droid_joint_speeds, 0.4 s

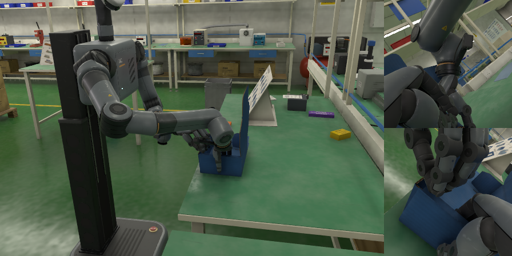R joints 39 55 -49 93 97 -62 -59, 545 -170 812, 0 0 -100, 2 100 0, 6, tips 18 38 123, 25 60 124, 6 60 125, -14 60 120. L joints 12 13 -64 96 -63 -40 83, 476 -160 885, 63 -33 -71, -62 33 -71, 0, tips 17 -40 123, 24 -51 124, 6 -50 124, -13 -52 121. Torso joints 661. Base. Camera 666 -1320 1413, -18 92 -35, 98 19 -2

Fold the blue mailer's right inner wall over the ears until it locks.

[0.00, 0.00, 0.00, -0.01, 0.00, 0.00, -0.01, 1.00, 0.000, 0.000, 0.000, 0.000, 0.000, 0.000, 0.000, 0.000, 0.000, 0.000, 0.000, 0.000, 0.00, -0.01, 0.00, -0.08, -0.08, 0.03, 0.10, 1.00, 0.001, -0.020, -0.008, -0.002, 0.013, -0.007, 0.000, 0.005, -0.004, 0.000, 0.000, 0.000, 0.000, 0.000, 0.000, 0.000]
